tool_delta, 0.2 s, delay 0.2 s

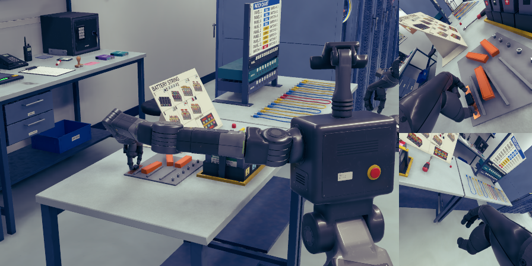R 688 587 2089, 0 100 1, -47 -1 88, 32, tips 15 24 124, 24 71 126, 6 70 125, -10 40 66, -22 39 60. L -239 763 1940, 0 100 0, -37 0 -93, 24, tips 15 -20 125, 15 -74 125, 6 -44 74, -10 -41 66, -21 -39 59. Base. Camera 792, 0 31 95, 100 0 0

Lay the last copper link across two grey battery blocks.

R500500500500500500501t500500501i500500500m500500500r499500500l500500499 L500500506500500500494t500495500i500504500m500500500r500500500l501500500 B500500500
